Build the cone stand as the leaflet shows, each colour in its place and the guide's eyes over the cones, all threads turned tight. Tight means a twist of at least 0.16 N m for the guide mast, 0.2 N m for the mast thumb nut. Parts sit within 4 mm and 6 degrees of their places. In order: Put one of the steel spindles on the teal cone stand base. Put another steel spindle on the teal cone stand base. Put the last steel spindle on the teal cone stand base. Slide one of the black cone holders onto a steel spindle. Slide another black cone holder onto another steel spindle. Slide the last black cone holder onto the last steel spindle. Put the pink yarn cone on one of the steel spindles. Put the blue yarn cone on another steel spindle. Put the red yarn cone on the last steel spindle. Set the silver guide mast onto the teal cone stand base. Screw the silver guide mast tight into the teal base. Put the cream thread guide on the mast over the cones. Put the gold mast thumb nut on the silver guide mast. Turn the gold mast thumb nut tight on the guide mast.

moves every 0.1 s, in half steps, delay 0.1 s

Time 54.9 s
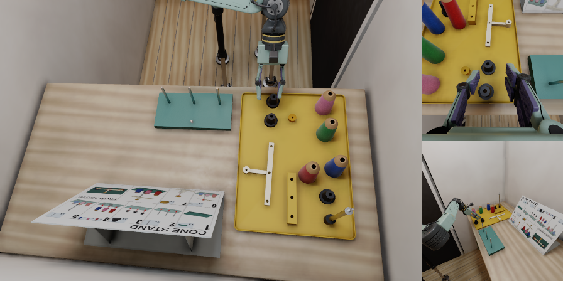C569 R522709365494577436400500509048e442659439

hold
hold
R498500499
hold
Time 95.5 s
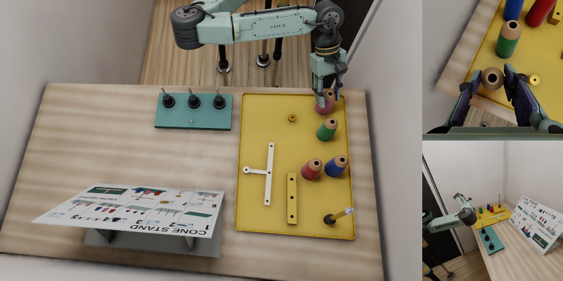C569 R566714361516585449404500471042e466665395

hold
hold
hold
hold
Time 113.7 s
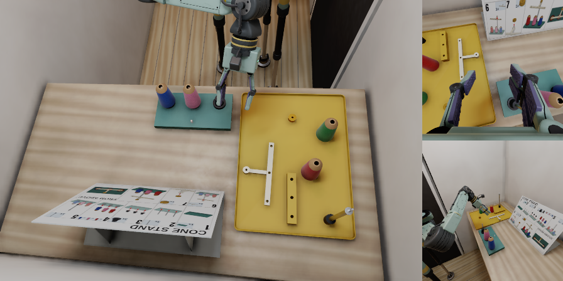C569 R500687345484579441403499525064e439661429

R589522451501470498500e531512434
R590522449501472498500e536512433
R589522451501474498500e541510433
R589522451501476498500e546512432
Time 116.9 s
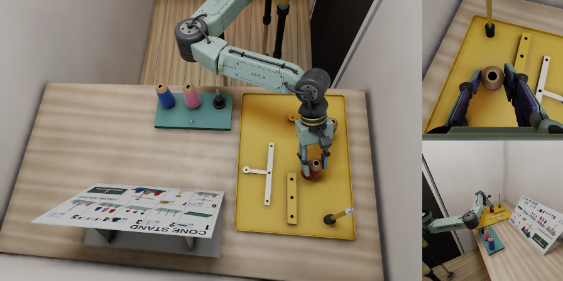C569 R549714308512582444402500480042e467674392

hold
hold
hold
hold
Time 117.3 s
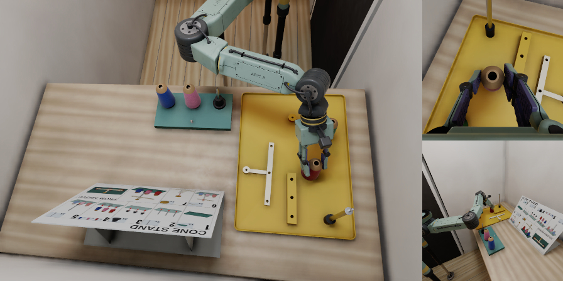C569 R549714308512582444402500480042e467674392

R500480500
R495462504
R477452521
R456448538
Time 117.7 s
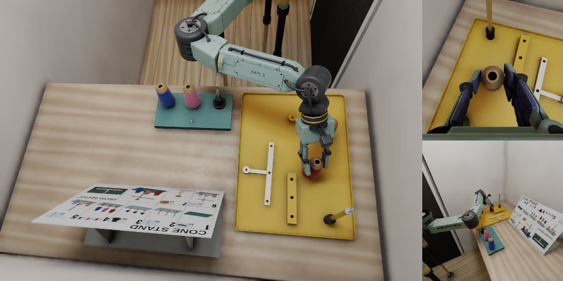C569 R549710308512582444402501480042e467673392

R439446554
R432448561e440478559
R428450563e440478566
R427452565
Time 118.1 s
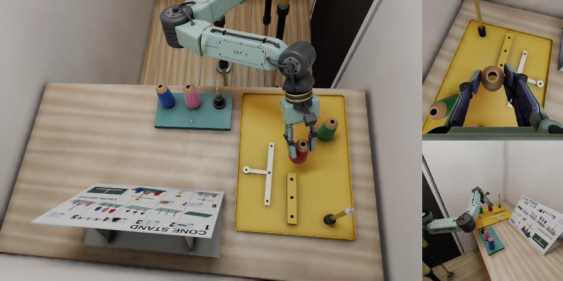C569 R535697321512581443402501480042e453667406

R423452567
R424452565
R424454565e453496577
R423458567e455500580
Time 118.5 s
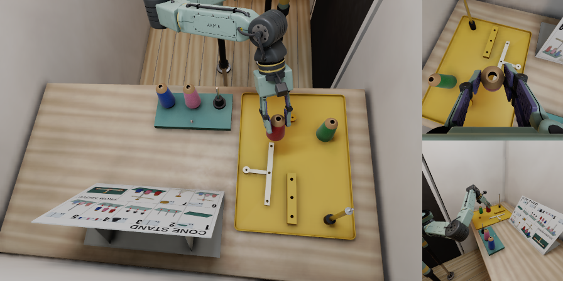C569 R519686335512581443402501480042e441666422

R421464570e458508583
R420470572e462514585
R418480571
R417488573
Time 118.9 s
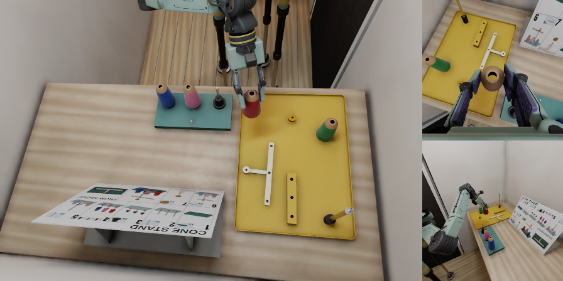C569 R504679349512581443402500480042e434668436

R418498571
R422506569e480544587
R438510555e488536571
R460510536e495524544
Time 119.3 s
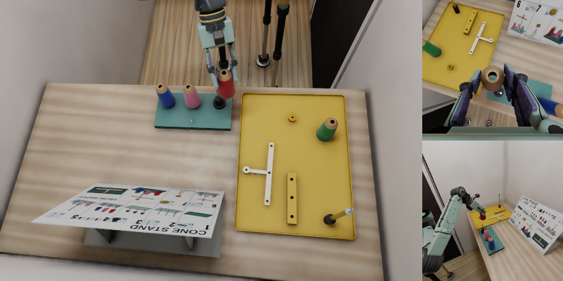C569 R486678364512581443402500480042e428678455

R479506517
hold
hold
hold
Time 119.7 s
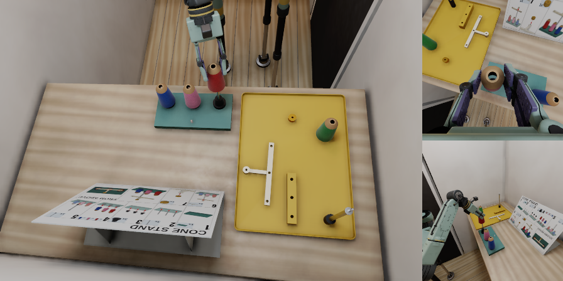C569 R481680369512582444402500480042e427681461

R498516499
R498534499
R498556499e499538513
R500570500
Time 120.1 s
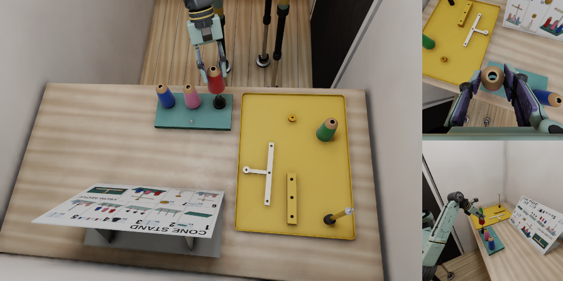C569 R481683369512582444402500480042e427684462

R502572501
R500564500e501542520
R499552502
R501540503
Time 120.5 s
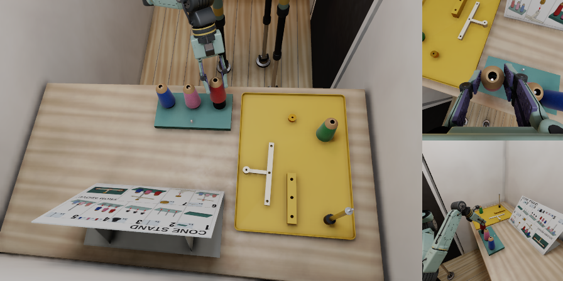C569 R481700369512582444402500480042e427696466

R500534500
R500528500
R500514500
R500504500
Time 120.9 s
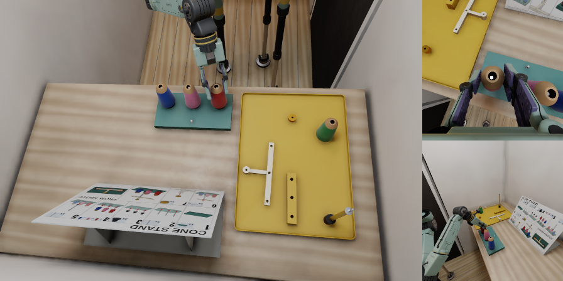C569 R481706369512582444402500480042e428700468

hold
hold
R500500500500500500522
hold
hold
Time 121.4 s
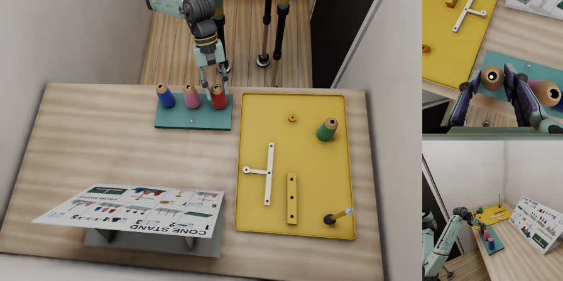C569 R481707369512582444402500480044e428701468

hold
hold
hold
hold
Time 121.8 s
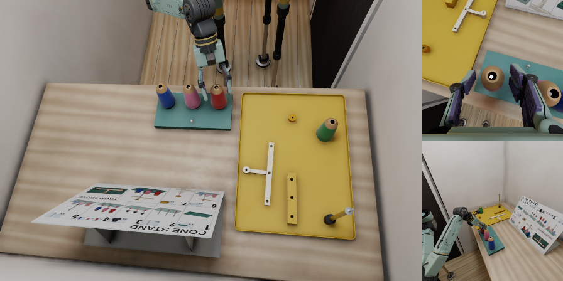C569 R481707369512582444402500480064e428701468

hold
R498484511
R498466522
R501448524502500501500
R509438515506500502500e493440488
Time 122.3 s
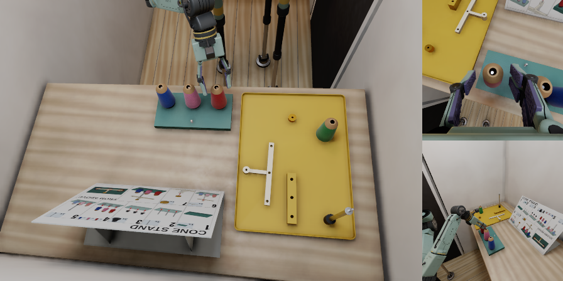C569 R480702372512582444402500480064e428699469

R530442491507498500500e495428456
R551454466509498501472e500426426
R567466448514496504500e512416396
R577470440520494506500e528406380
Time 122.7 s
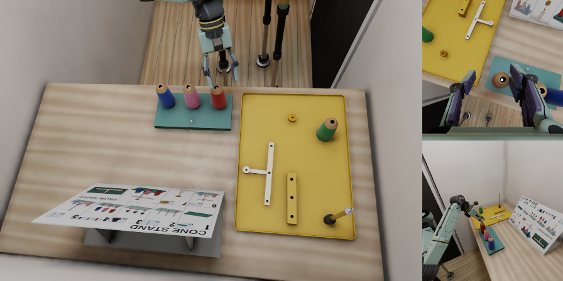C569 R490689367511586451402500479059e428680454

R583472437522494507500e543408375
R585472438522494507500e557416379
R586474437520494506500e565432385
R582476439517496504500e572444396
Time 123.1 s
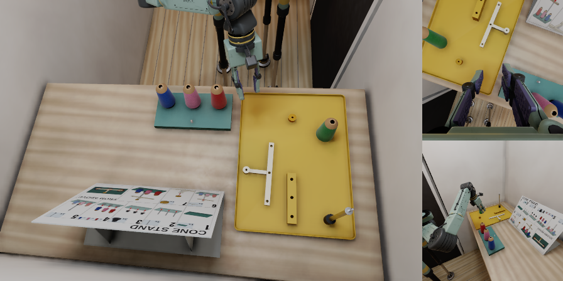C569 R509683353508594467403499474036e440661427

R583476437516496505500e582446403
R586476437516494505500e591454407
R585476438518494505500
R583476437520494506500
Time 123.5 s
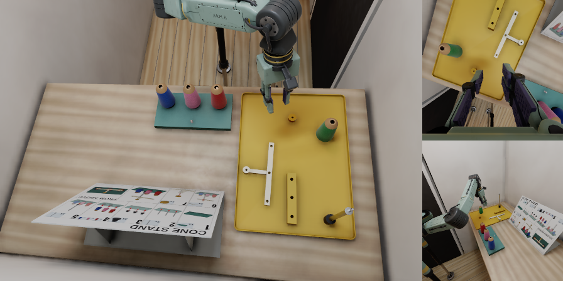C569 R527678339506598481405500470036e460651406

R581478438523494508500
R580478440525492509500
R581478441517494506500e638486442
R577478443508498503500e628486461
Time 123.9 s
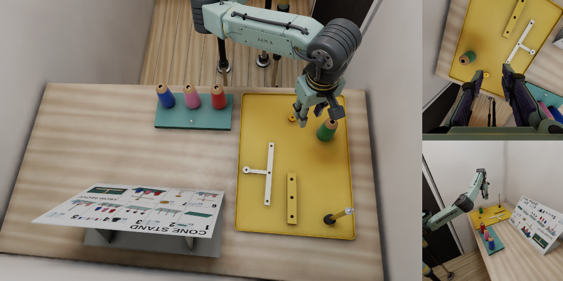C569 R543673328501600498406500466036e482648392

R557482456e596492477
R537490469499500502500e568496487
R516498482
R504500493
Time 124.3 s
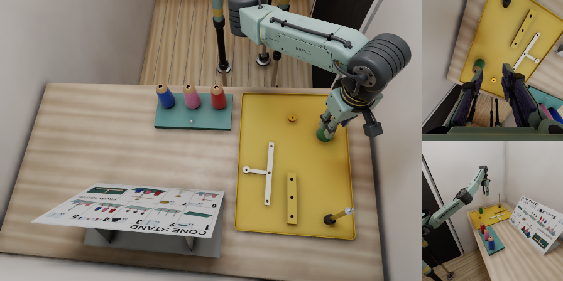C569 R555670319500600501406500466036e507646386

hold
hold
hold
B506497502
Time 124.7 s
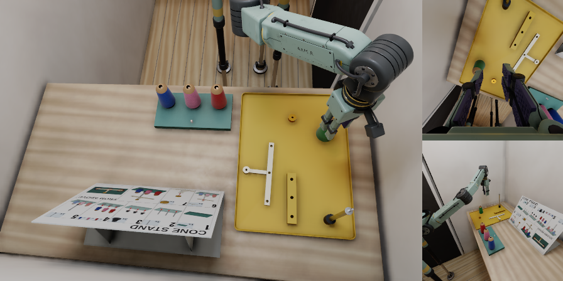C569 R555670319500600500406500466036e506646386

B517491505
B530485509
B541480512
B549476514
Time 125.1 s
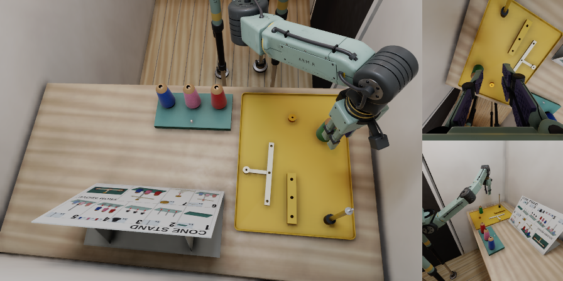C569 R555670311500600500407500464036e505646379

B554473515
B555473515
B552474515
B547477514
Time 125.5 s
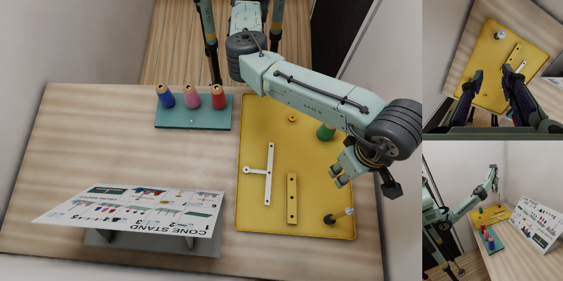C569 R556670285500600500409500459036e503646349

B541480512
B531485509
B519490506
hold
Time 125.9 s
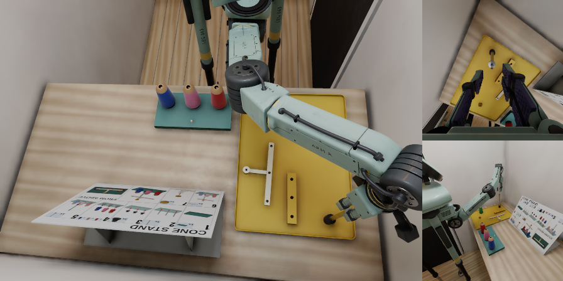C569 R558670271500600500410500456036e503646333

hold
hold
hold
hold
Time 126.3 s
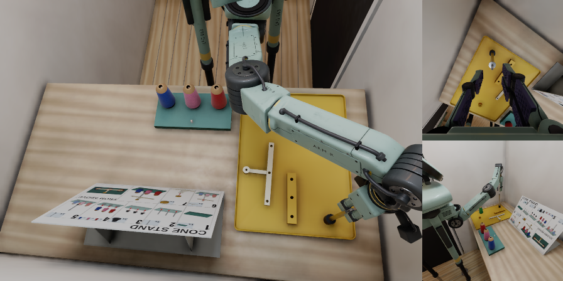C569 R558670272500600500410500456036e503646334

hold
hold
hold
R503518499500498500500
R506540499
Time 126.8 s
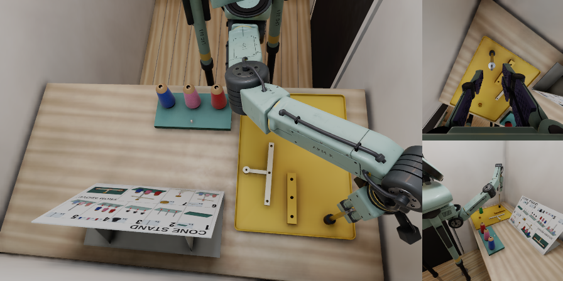C569 R558670272500600500410500456036e502647333

R504562498
R501578498e465534487
R500578500e466532490
R500568500e472530491
